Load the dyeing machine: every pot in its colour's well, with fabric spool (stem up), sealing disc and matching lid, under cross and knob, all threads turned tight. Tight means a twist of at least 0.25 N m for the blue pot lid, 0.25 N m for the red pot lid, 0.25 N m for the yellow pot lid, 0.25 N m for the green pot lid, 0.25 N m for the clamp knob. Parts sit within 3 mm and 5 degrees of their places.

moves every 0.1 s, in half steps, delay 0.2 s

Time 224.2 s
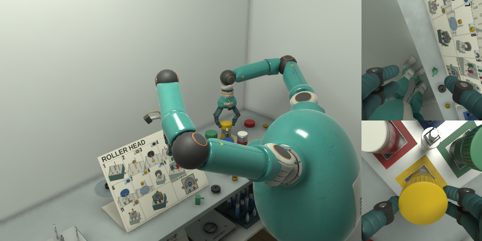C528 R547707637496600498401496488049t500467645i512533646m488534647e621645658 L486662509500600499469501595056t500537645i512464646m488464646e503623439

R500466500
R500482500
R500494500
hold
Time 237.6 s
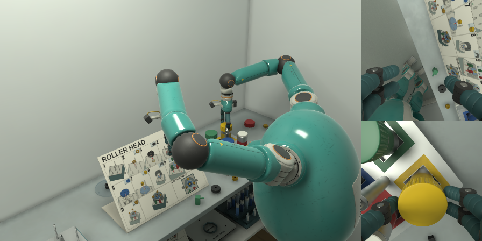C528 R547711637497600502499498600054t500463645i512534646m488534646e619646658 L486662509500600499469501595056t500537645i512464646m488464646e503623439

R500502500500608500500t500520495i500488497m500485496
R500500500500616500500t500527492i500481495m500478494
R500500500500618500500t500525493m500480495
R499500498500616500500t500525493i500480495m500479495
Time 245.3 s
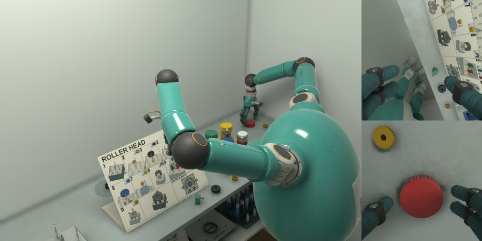C528 R587737698500600500425500434065t500459645i512541646m488541647e640649656 L486662509500600499469501595056t500537645i512464646m488464646e503623439

Rt500506499i500495500m500495499
R500500500t500515496i500489498m500489498
Rt500525493i500482496m500482496
Rt500526492i500481495m500481495
Rt500526492i500480495m500479495
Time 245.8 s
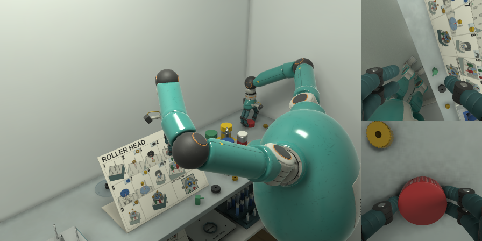C528 R587739698500600500425500434049t500467645i512533646m488534646e640649656 L486662509500600499469501595056t500537645i512464646m488464646e503623439

Rt500524493
Rt500523493i500481496m500481496
Rt500523494i500482496
Rt500522494
R500496500m500482496
R500476500
R498452501500496500500
R498432501500472500500
R496426497500444500500
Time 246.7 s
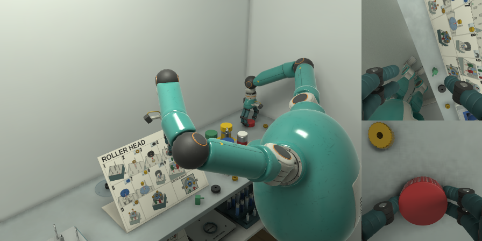C528 R587736698500600501425500433049t500467645i512533646m488534646e641648655 L486662509500600499469501595056t500537645i512464646m488464646e503623439

R487438484498420501500t500521494i500483496
R478458468498404501500
R472470461498398501500
R470474457498398501500
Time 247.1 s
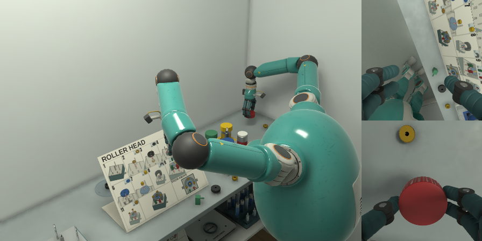C528 R585722695500600501464501407049t500467645i512533646m488534646e644644654 L486662509500600499469501595056t500537645i512464646m488464646e503623439

R469476455496400502500
R468478454496400502500
R465478453496398502500
R464478451498398501500
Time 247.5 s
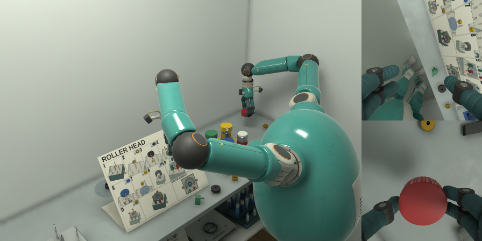C528 R579716686499600500538501408049t500467645i512533646m488534646e644643654 L486662509500600499469501595056t500537645i512464646m488464646e503623439

R466478450498398501500e487492500
R466478450496398502500
R464478451496398502500
R466482450496400502500
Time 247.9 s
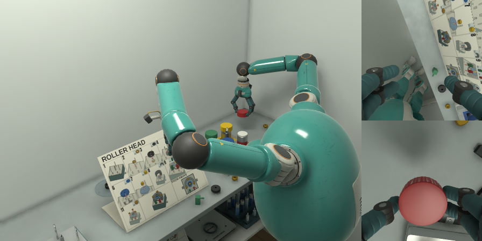C528 R571711675500600500592500461049t500467645i512533646m488534646e641642654 L486662509500600499469501595056t500537645i512464646m488464646e503623439

R466480450496400502500
R466478450496398502500
R463478449497398504500
R463480449497398504500
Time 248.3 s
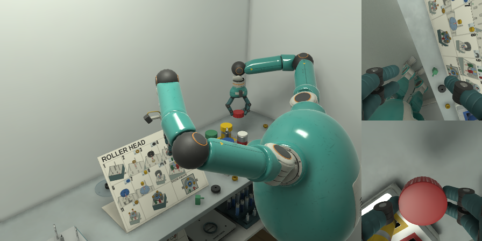C528 R564707664500600499594500535049t500467645i512533646m488534646e636643655 L486662509500600499469501595056t500537645i512464646m488464646e503623439

R466482450498398501500e466494505
R466480450498398501500
R463478449496398502500
R464480451496400502500
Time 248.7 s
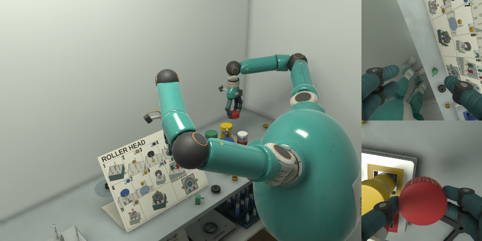C528 R556703653500600500543500590049t500467645i512533646m488534646e629643657 L486662509500600499469501595056t500537645i512464646m488464646e503623439

R464480451498400501500
R465480448498398501500
R465480448496398502500e452500499
R465480448496398502500e450494495
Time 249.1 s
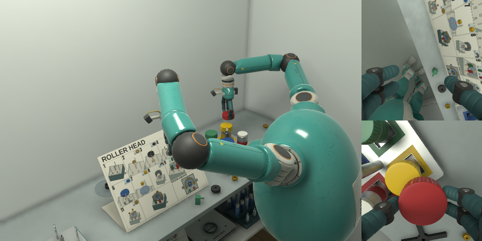C528 R548698642501600500468500595049t500467645i512533646m488534646e619644657 L486662509500600499469501595056t500537645i512464646m488464646e503623439

R466480450498400501500
R467482452498402501500
R473486462498422501500
R481490474498446501500
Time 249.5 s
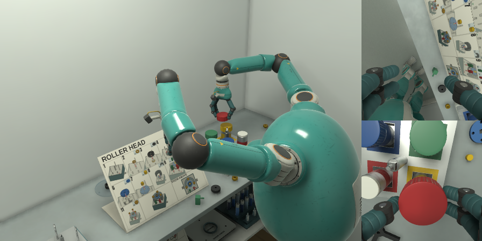C528 R541694631501600501411500546049t500467645i512533646m488534646e608643656 L486662509500600499469501595056t500537645i512464646m488464646e503623439

R491494487498472501500
hold
hold
hold
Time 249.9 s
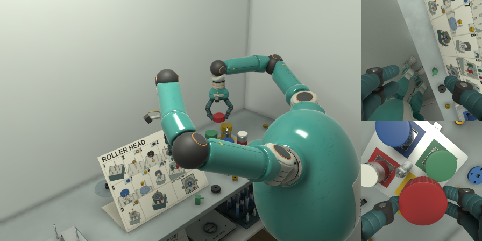C528 R537692626500600500401500513049t500467645i512533646m488534646e604644656 L486662509500600499469501595056t500537645i512464646m488464646e503623439

B499501496
B496502486
B492504472
B487507458
